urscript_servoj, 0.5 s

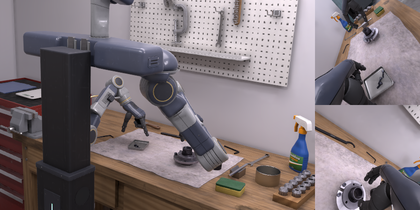R joints 37 41 -77 118 10 -105 60, 439 -113 120, 0 0 -100, 98 -19 0, 48, tips 15 15 125, 24 79 126, 6 78 125, -10 40 66, -22 39 59. L joints 11 22 1 99 38 -109 -68, 443 174 71, 3 3 -100, -32 95 2, 72, tips 15 12 123, 15 -106 124, 6 -43 76, -10 -40 66, -21 -39 60. Torso joints 678. Base. Camera -932 -956 677, 78 57 -26, 60 -80 4
servoj([0.6409, 0.7111, -1.3398, 2.0653, 0.1708, -1.8268, 1.0497]) # right
rq_move(126) # right
set_thumb([0.015, 0.015, 0.125]) # right
set_index([0.024, 0.079, 0.126]) # right
set_middle([0.006, 0.078, 0.125]) # right
set_ring([-0.010, 0.040, 0.066]) # right
set_little([-0.022, 0.039, 0.059]) # right
servoj([0.1999, 0.3756, 0.0130, 1.7273, 0.6599, -1.9066, -1.1876]) # left
rq_move(65) # left
set_thumb([0.015, 0.012, 0.123]) # left
set_index([0.015, -0.106, 0.124]) # left
set_middle([0.006, -0.043, 0.076]) # left
set_ring([-0.010, -0.040, 0.066]) # left
set_little([-0.021, -0.039, 0.060]) # left
set_torso([0.678])
set_base([0.000, 0.000, 0.0000])

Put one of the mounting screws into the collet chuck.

servoj([0.6400, 0.7116, -1.3392, 2.0654, 0.1711, -1.8275, 1.0500]) # right
set_ring([-0.010, 0.040, 0.065]) # right
set_little([-0.021, 0.040, 0.059]) # right
servoj([0.2648, 0.3960, -0.0793, 1.7448, 0.6671, -1.8864, -1.1144]) # left
set_index([0.016, -0.106, 0.124]) # left
set_middle([0.006, -0.043, 0.074]) # left
set_base([0.000, 0.000, 0.0002])
